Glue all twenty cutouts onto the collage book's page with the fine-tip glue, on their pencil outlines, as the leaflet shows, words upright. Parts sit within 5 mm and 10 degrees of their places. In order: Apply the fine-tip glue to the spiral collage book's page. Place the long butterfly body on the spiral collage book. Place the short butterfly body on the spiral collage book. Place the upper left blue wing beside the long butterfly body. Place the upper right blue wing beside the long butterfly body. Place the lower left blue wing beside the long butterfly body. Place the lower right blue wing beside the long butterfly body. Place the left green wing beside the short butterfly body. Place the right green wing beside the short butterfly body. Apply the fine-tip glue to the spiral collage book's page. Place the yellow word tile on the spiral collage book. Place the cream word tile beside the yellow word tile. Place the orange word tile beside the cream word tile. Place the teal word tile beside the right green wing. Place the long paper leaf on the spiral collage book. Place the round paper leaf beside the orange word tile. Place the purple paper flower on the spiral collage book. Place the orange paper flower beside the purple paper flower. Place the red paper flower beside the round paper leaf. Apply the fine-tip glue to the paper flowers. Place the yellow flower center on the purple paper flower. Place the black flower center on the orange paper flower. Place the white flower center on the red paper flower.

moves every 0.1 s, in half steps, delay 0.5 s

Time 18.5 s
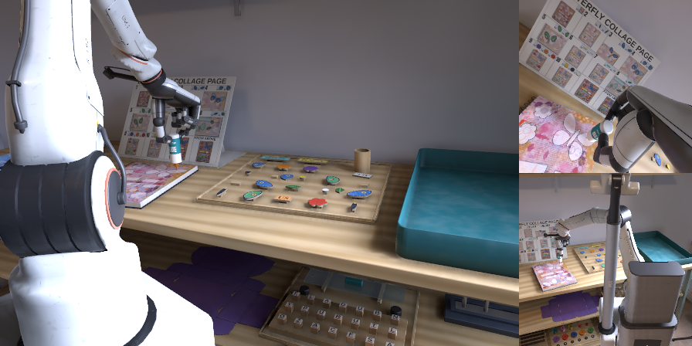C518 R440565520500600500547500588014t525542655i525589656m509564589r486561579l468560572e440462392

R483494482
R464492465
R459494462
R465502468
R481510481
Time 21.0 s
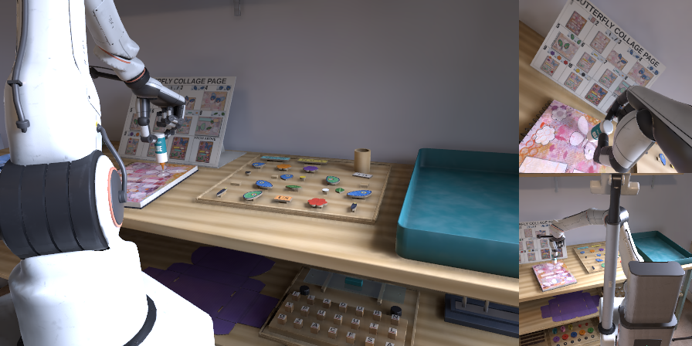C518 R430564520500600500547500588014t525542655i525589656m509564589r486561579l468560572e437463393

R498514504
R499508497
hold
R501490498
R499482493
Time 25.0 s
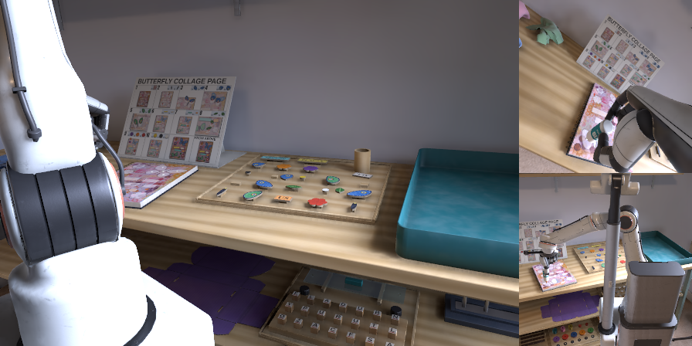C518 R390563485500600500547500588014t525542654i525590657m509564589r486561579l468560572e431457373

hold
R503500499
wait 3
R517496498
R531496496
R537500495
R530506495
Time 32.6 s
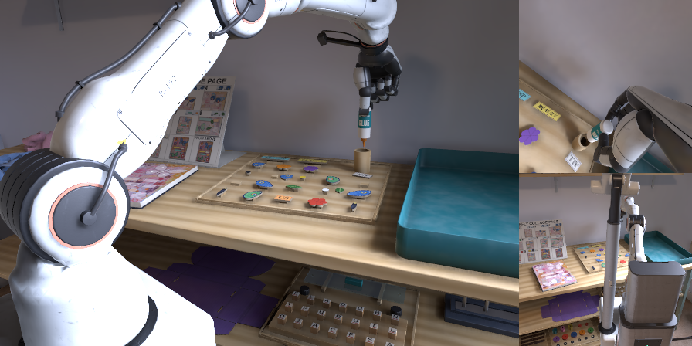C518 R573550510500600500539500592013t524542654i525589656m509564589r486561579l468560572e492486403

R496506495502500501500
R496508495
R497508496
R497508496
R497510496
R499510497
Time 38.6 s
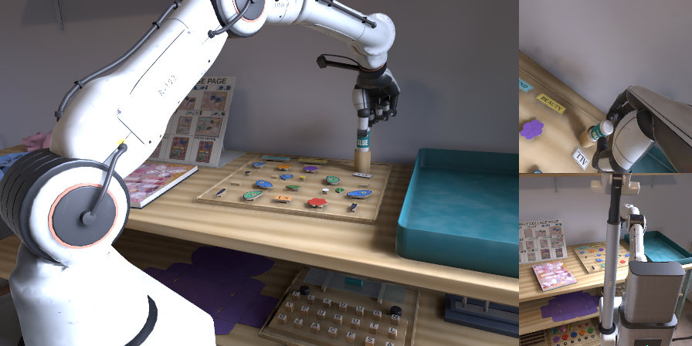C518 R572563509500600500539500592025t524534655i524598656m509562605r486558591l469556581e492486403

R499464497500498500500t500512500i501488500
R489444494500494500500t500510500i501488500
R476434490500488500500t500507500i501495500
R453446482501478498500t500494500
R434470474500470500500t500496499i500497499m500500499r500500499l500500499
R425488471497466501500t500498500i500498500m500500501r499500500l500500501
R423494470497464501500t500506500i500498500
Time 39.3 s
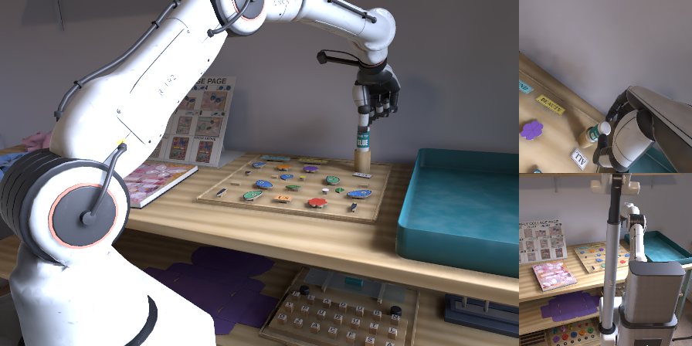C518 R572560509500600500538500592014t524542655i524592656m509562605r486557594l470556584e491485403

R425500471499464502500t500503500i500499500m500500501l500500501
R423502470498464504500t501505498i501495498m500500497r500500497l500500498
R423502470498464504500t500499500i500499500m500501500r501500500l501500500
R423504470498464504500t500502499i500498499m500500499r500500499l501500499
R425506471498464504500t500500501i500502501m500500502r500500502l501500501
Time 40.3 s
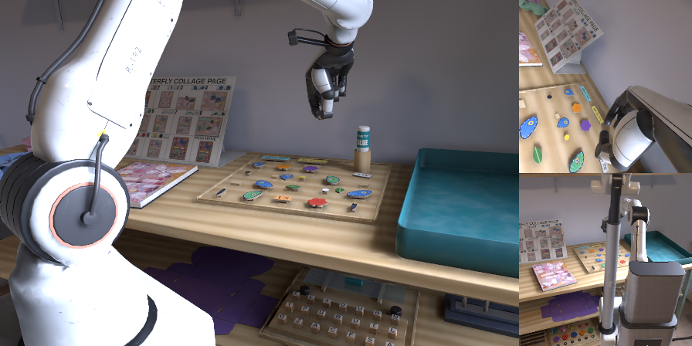C518 R538549496502600501483500599004t524548654i526583656m509562604r486557593l470556584e477468390

R426518469496464503500
R425520471496464503500
R423522470498464504500
R423526470498464504500
R425532471499464502500
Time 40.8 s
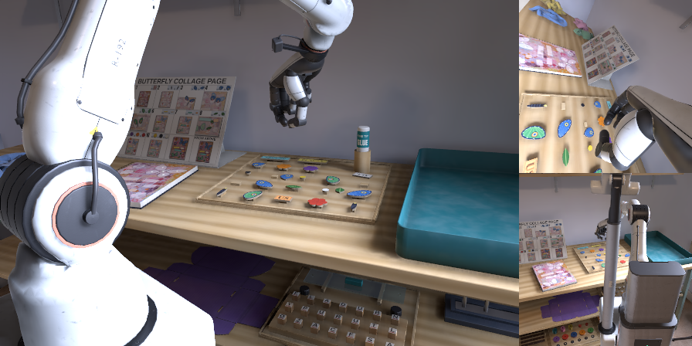C518 R517552489502600502451499587003t524549655i526584657m509561605r486557594l470556584e470464385

R425538471497464501500
R426548469496464503500
R431556472498468504500
R448558479499476502500
R468552488499486502500
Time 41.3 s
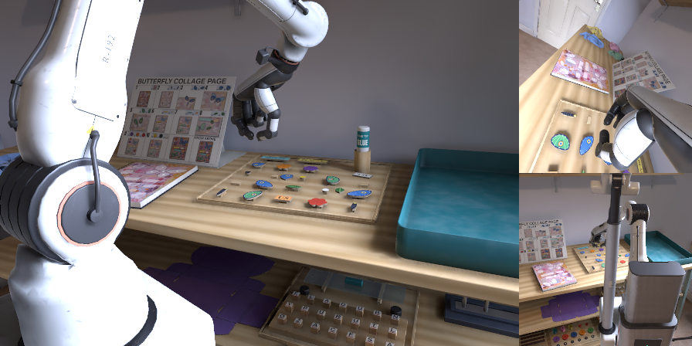C518 R496558481501600501425500566002t524549655i526584657m509561605r486557594l470556584e465462383

R486538492499492502500
R496524495
R499508497
hold
hold
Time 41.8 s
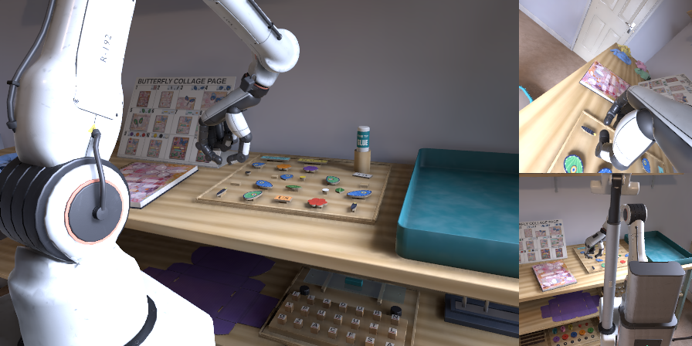C518 R478571474501600501409501541002t524549655i526584657m509561605r486557594l470556584e462462385

hold
hold
hold
R502500496
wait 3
R498506495500502500500
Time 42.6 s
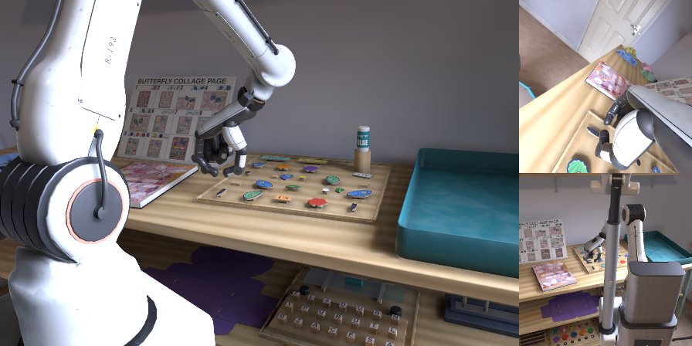C518 R476577474500600501407500537002t524549655i526584657m509561605r486557594l470556584e463463388

R497516489
R497528489499502502500
R498534492
R500532496
R500522496
R499516497
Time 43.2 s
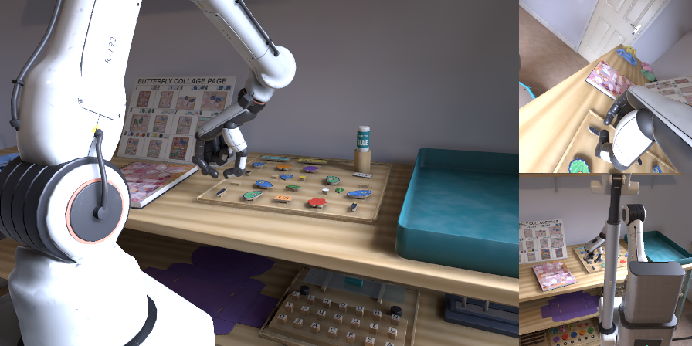C518 R476578473500600500408500538002t524549655i526584657m509561605r486557594l470556584e463463388

R499510497
hold
hold
R501498498
hold
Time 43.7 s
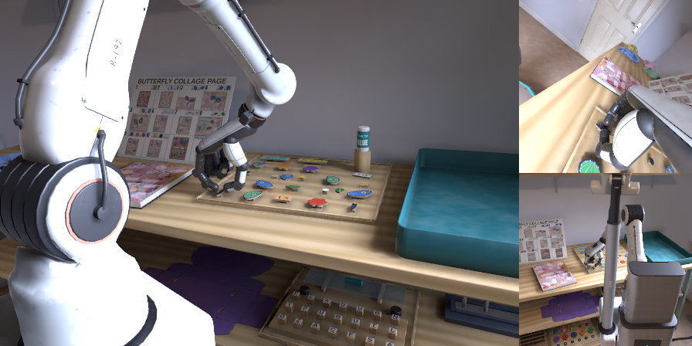C518 R476586472499600500408500539002t524549655i526584657m509561605r486557594l470556584e465464390

hold
R499500497
R499504497
R499506497
R501504498
R501504498
R501504498
R501498498
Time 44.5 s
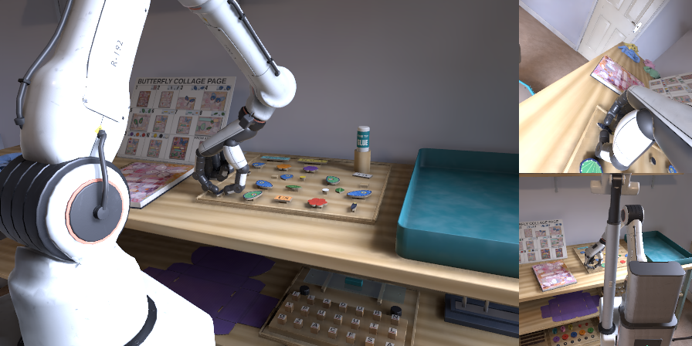C518 R476588472500600500408500539002t524549655i526584657m509561605r486557594l470556584e465465391

Ri499501500
R499498497
hold
hold
hold
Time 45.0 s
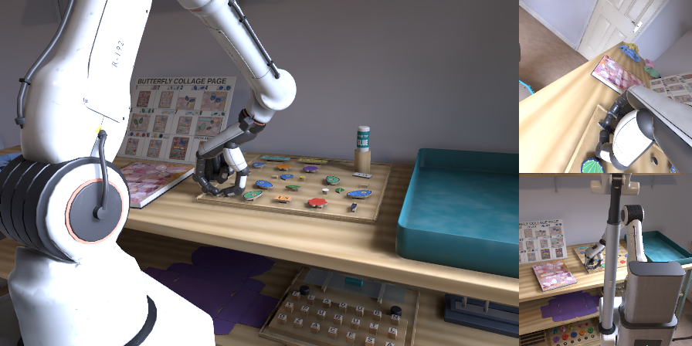C518 R476589472499600500408499539002t524549655i526584656m509561605r486557594l470556584e466465391

R498494499
R498490499501502498500
R498488499
R499490497
hold
R501498498
Rt500503500i500498500
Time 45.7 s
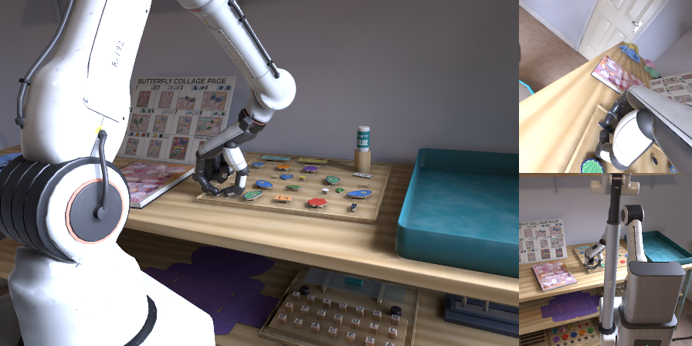C518 R476589472500600500408500539003t524549655i525585656m509562605r486557594l470556584e465465391

Rt500505500i501495500
hold
Rt500504500i501495500
Rt500503500i500495500
Rt500499499i500499499
Rt500502498i500497498m500500497r500500497l500500498
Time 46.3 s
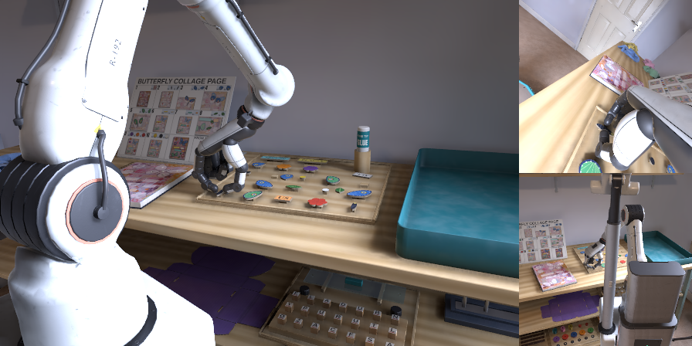C518 R476587472500600500408500539002t524550655i525584656m509562605r486557594l470556584e465464390

Rt501503497i501497497m500499495r500500496l501500496
Rr500500496
Rt501505498i501496498m500500495r500500496l501501496
Rm500500495r500500496l501501496
Rr500501496
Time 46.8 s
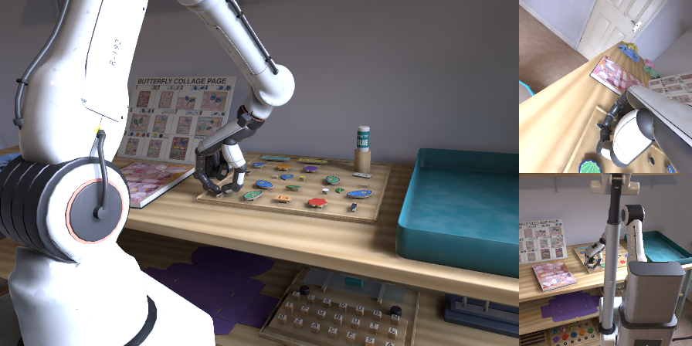C518 R476587472500600500408500539000t524553655i526580657m509561605r486557594l470556584e465464390

Rm500500496r500501496l500501497
R499496497m500500496r500501496l500501497
R499484497
R497472501m500501496r499501496l500501497
R485464515500502500500
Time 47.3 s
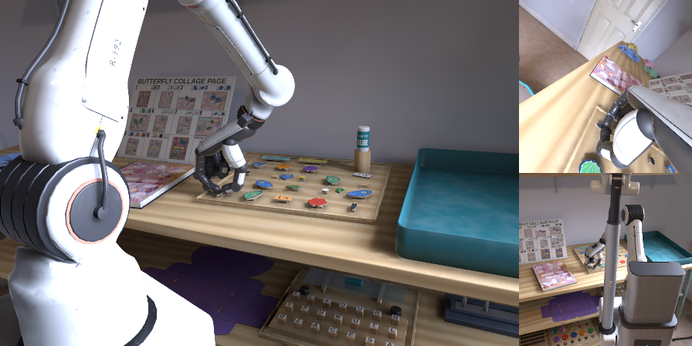C518 R476587472500600500408500539000t525553654i526580656m509561598r486557588l470557579e465464390

R468464530500506500500
R449468550500510500500m500502498r500502499l500501499
R437476564500512500500
R429484569500512500500
R428488571502512501500r499502499
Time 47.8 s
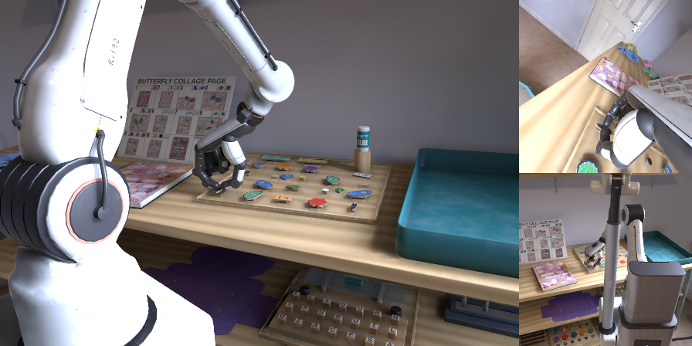C518 R475584472500600500408500540000t525553654i526580656m509561592r486558582l470558574e464463389

R426492574504514502500
R425498576504514502500
R427502572504514502500
R425506573504514500500
R428510571504514500500
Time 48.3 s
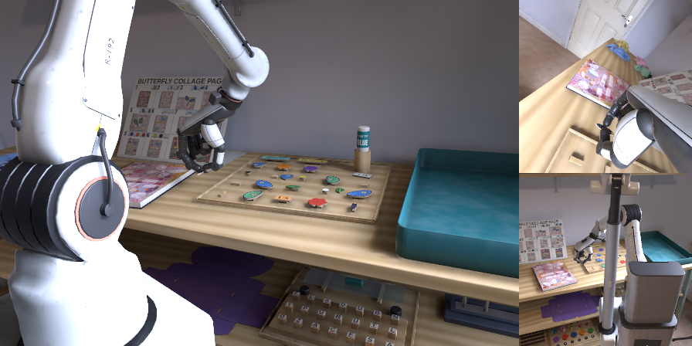C518 R461577486501600498412501547000t525553654i526580656m509564589r486560580l469560572e459464392

R433516566505514503500
R447522553505510503500
R462524537504506500500
R481522519504504500500
R495516504
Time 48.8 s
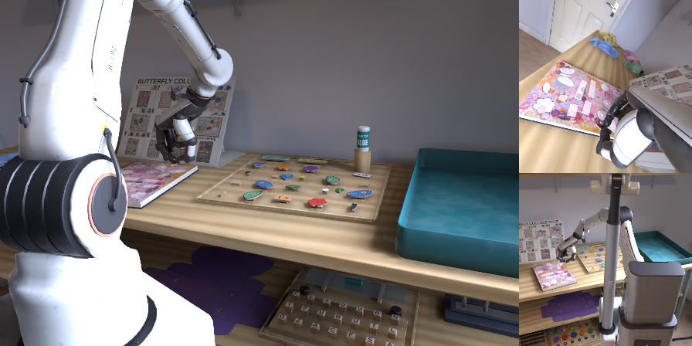C518 R441577507501600498419502558000t525553654i526580656m509564589r485561579l469560572e453468402

R501508498
hold
hold
hold
R499500497
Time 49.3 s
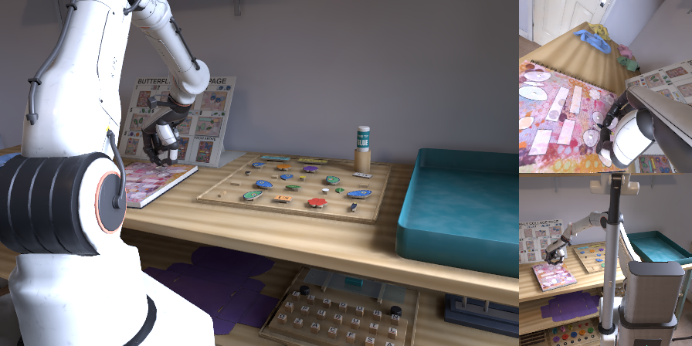C518 R428583520500600498424502565000t525553654i526580656m509564589r485561579l469560572e449474411

R497504496502498501500
R497506494502496501500
R498506495
R499506497500498500500
R501506498
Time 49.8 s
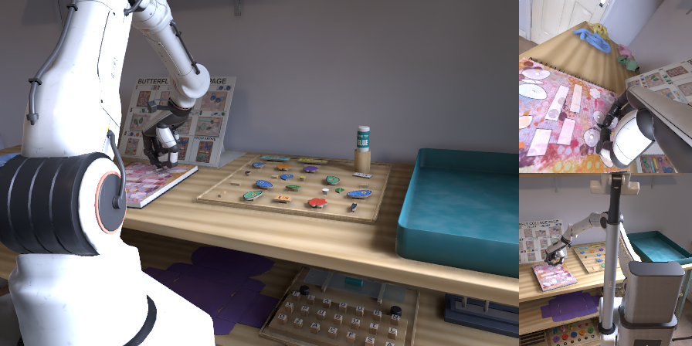C518 R428585520500600500424500565000t525553654i526580656m509564589r485561579l469560572e449474411

R501504498
R499504497
R499498497
hold
hold
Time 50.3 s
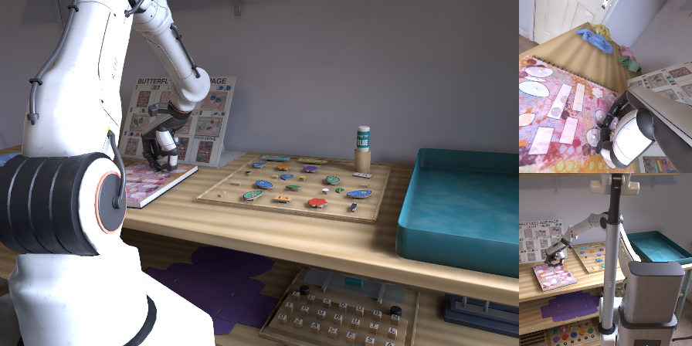C518 R428587520500600500422500563000t525553654i526580656m509564589r485561579l469560572e449475411

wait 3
Rt500503499i500498499
Rt500501500i500499500
Rt500499500i500501500
R501498498t500498500i500502500
Rt500497500i500503500
hold
Ri500502500
hold
hold
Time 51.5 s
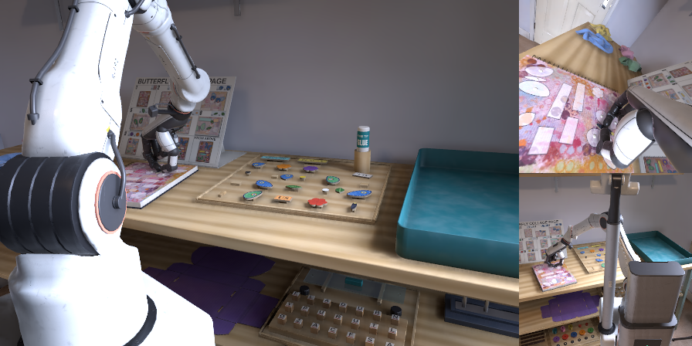C518 R428587520500600500422500563000t524553655i526580656m509564589r485561579l469560572e449475412

hold
R506482494500504500500r501500500l499500500
R512466490500508500500t500499500i500501500
R527464478503518499500i499501500m500498507r501500504l499500503
R544474469501528498500m500497510r500499506l501497507
R554480463500536500500m500497511r499497510l502496509
R554484463500536500500m499500508l502498505
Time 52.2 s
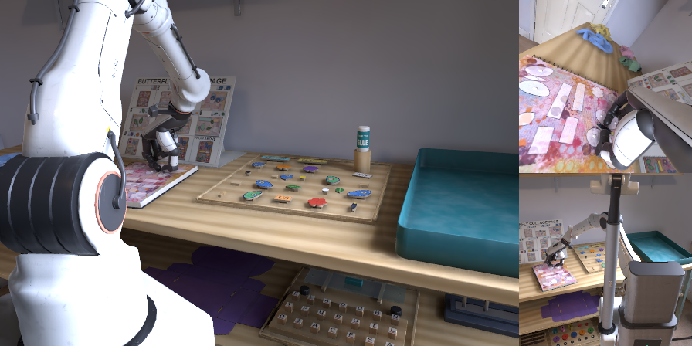C518 R428587520500600500422500563002t524550655i526583656m509564589r485561579l469560572e449475412

R556488459500538500500m499502505r499500504l501500502
R557488460498538499500m500500503r500500503l501500502
R556490462498538499500m500501503r500500503l501499504
R556490462499536497500
R555492461499536497500m500501502r500499502
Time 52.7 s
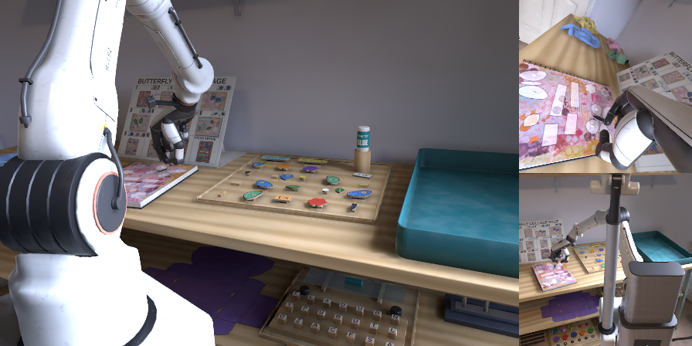C518 R437580514500600501437499578002t524549655i525584656m509561598r486560586l468557579e450467401

R557492460499538497500
R555494461499536497500
R556494462499536497500
R556494464499536497500
R556496462498538499500
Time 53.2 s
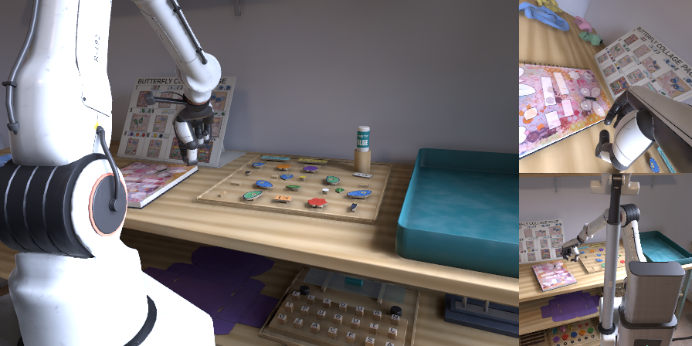C518 R452578504499600501468499595003t524549655i525584656m509562604r486558593l470556584e450460387

R557496460498538499500
R559496461499538497500
R556496462499536497500
R556496462497536496500
R559496461496538498500
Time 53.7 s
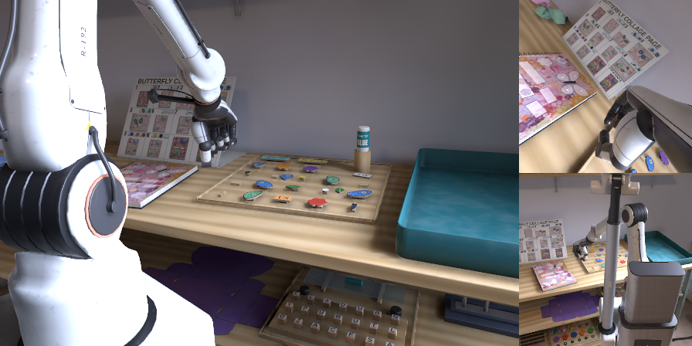C518 R467576494499600501504499600003t524549655i525584656m509562605r486557594l470556585e449457376

R558496463497536496500
R559496461497538496500
R556496462499538497500
R558496463499538497500
R558498463496536498500
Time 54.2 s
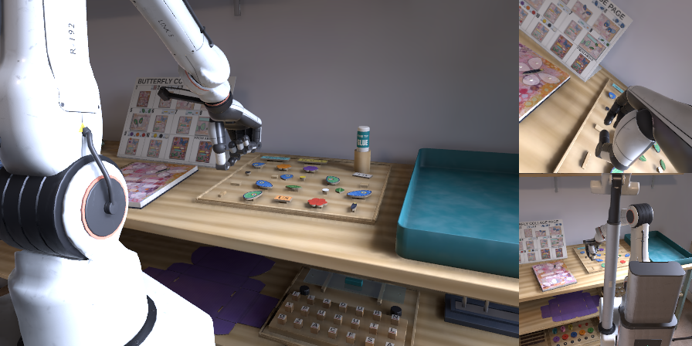C518 R482576484499600501539500592003t524549655i525584656m509562605r486557594l470556585e448455368

R559498461496538498500
R558498463499538497500
R558496463499538497500
R558498463496538498500
R558498463496538498500
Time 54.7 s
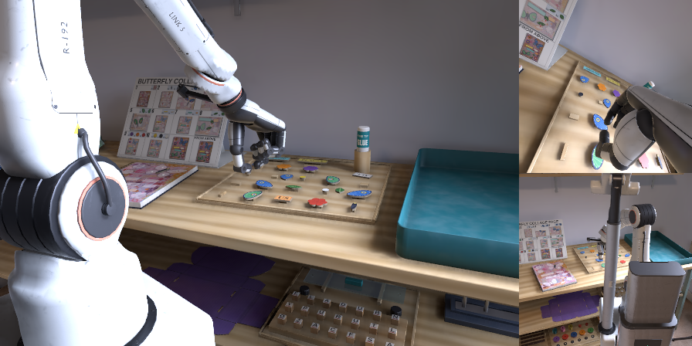C518 R498575474499600501569500573003t524549655i525584656m509562605r486557594l470556585e447455365

R558500463497540496500
R556500462499538497500
R556500462498538499500
R558500463498538499500
R558500463496538498500
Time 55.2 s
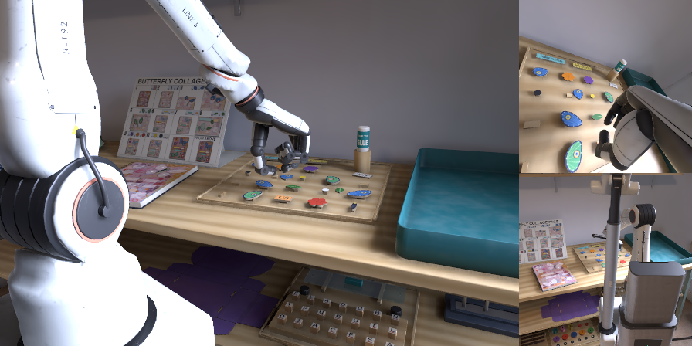C518 R513575464499600501590501544003t524549655i525584656m509562605r486557594l470556585e449455365

R559500461496538498500
R556500462499538497500
R556502464499538497500
R555504466498536499500
R547504471498530499500
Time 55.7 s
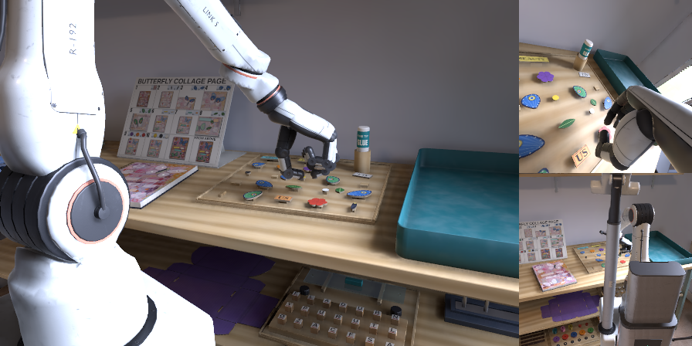C518 R528575454499600501600501510003t524549655i525584656m509562605r486557594l470556585e452456369

R536504476496524498500
R523504483496516498500
R512504490498508499500
R505500496
hold
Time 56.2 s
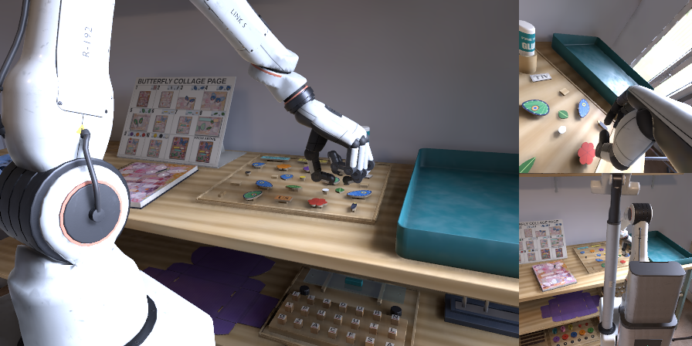C518 R544576444499600501597501474003t524549655i525584656m509562605r486557594l470556585e459458376

hold
R502508501501502498500
R504520505
R504528505
R503530504
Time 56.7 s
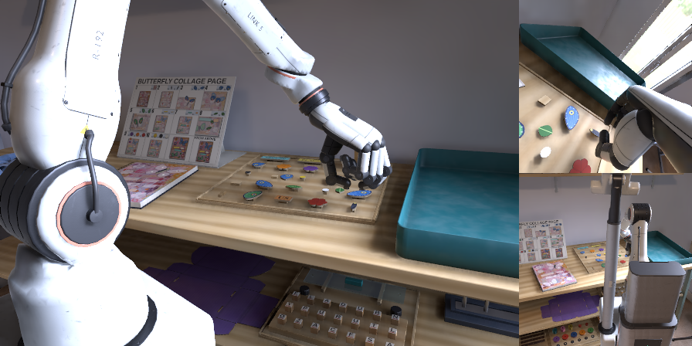C518 R550577441499600500592500462003t524549655i525584656m509562605r486557594l470556585e462460379

R502530501
R500524500
R499516497
R499510497
hold
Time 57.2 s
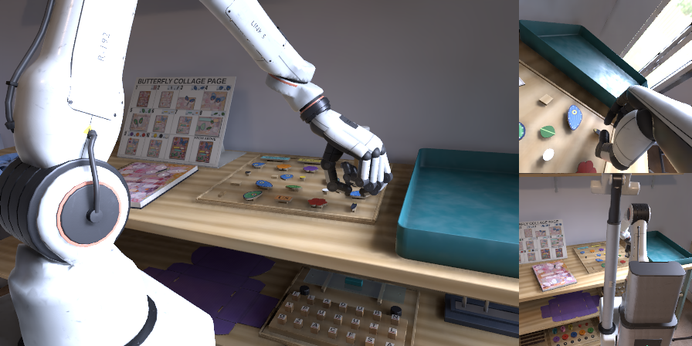C518 R551582442500600500592500461003t524549655i525584656m509562605r486557594l470556585e464461381

hold
Rt500503500i500498501
Rt500505500i500496501
Ri500495500
Rt500504500i501494500
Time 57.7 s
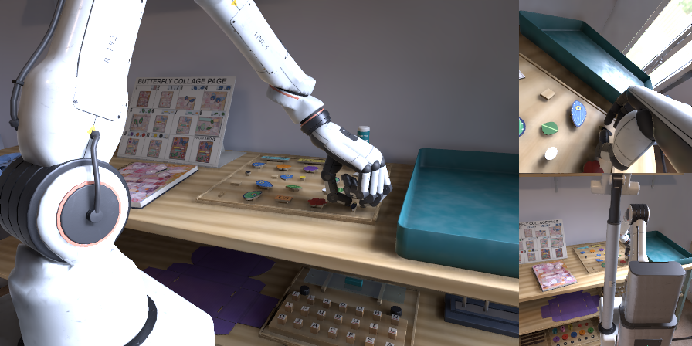C518 R551587442500600500592500461003t524549655i525584656m509562605r486557594l470556585e466462384

Rt500503500i501494500
Rt500499499i500499499
R498500499t500502498i500497497m500500499r500500498l500500499
Rt501504497i501496496m500499495r500500496l501500496
Ri501496498r500500496
Rt501505498m500500495r500500496l501501496
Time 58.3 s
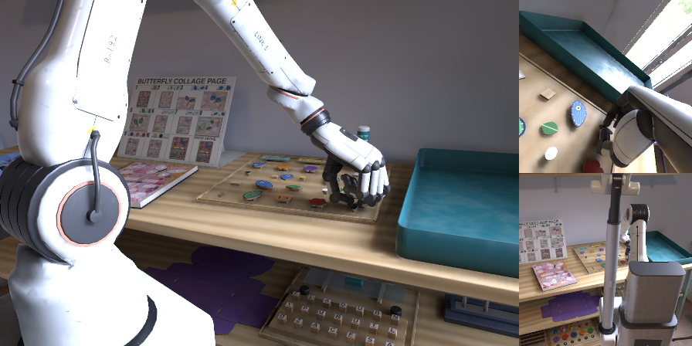C518 R551587442500600500592500461000t524554655i526580658m509562605r486557594l470556585e466462384

Rm500500495r500500496l501501496
Rr500501496
Rm500500496r500501496l501501497
R499496497m500500496r500501496l500501497
R499484497
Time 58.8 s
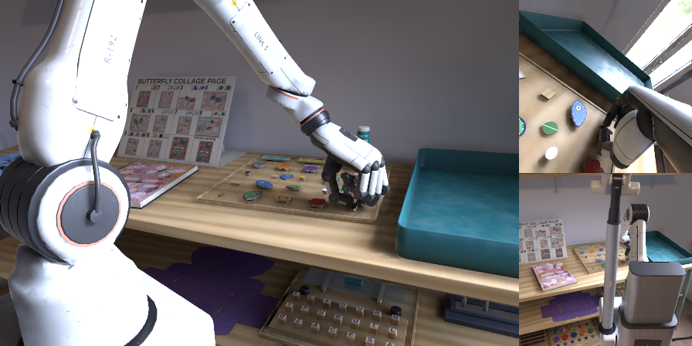C518 R551587442500600500592500461000t524553655i526579657m509561601r486557590l470556581e466462384

R496472500m500500496r500501496l500501497
R471466507
R442470515500498500500m500501497r499501497l500501498
R417476519500496500500m500502498r499502498
R401482524500496500500
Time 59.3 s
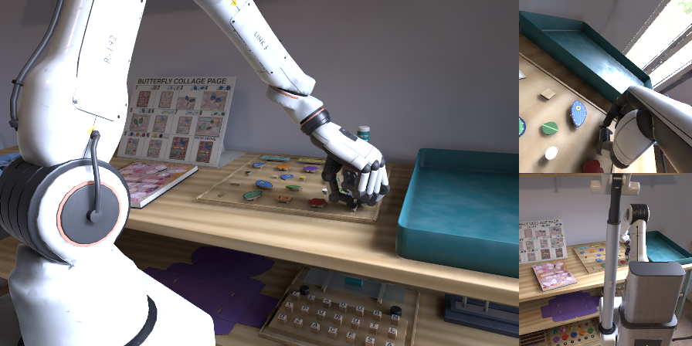C518 R551587442500600500592500461000t524553655i526579657m509561594r486558584l470558576e466462384

R396488526500496500500
R393492527501496503500
R392492528500494504500
R393494527498494504500
R390494527500494504500
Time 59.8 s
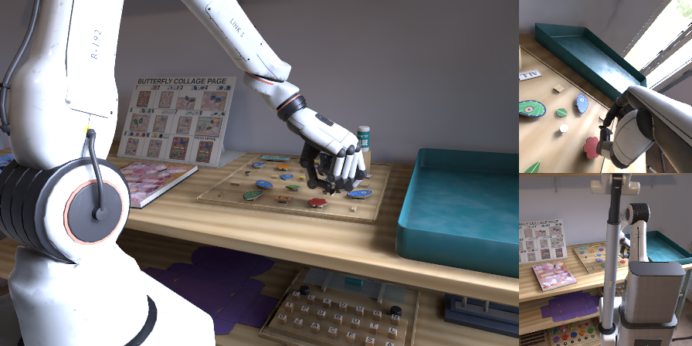C518 R537579446501600500593499463000t524553655i526579657m509563590r486560580l469559573e459459379

R393496527500494504500
R393498527500496504500
R390498527500496504500
R392498528500494504500
R389500529500494504500
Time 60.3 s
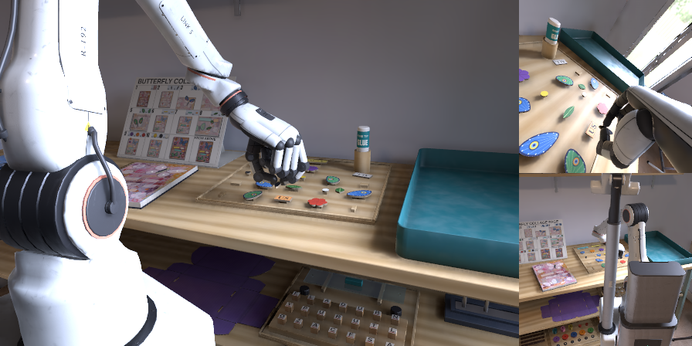C518 R507577454502600500594498467000t524553655i526579657m509563589r485560580l469559573e450457376

R390502527500494504500
R392502528500494504500
R392502528500494504500
R392502528
R393504527501496503500
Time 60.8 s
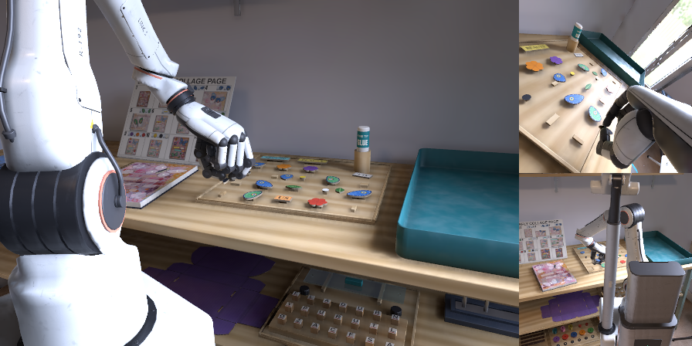C518 R478576462502600500596498472000t524553655i526579657m509563589r485560580l469559573e444457378

R395504528501494503500
R395504528500494504500
R392506528500494504500
R392510528500494504500
R395510528501494503500
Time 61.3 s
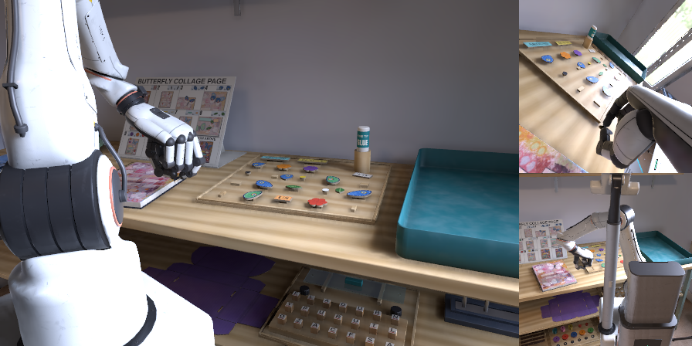C518 R448576470502600500597498476000t524553655i526579657m509563589r485560580l469559573e437460385

R392512528501494503500
R399516528501494503500
R417518524
R437520516500496504500
R464520508
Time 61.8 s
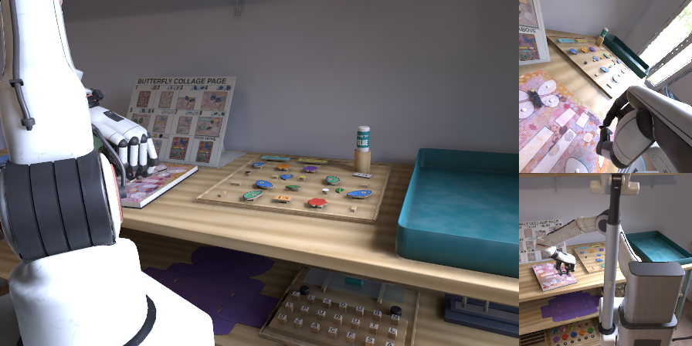C518 R419578477501600500598499480000t524553655i526579657m509563589r485560580l469559573e425466395

R486516504
R497508501
hold
hold
hold
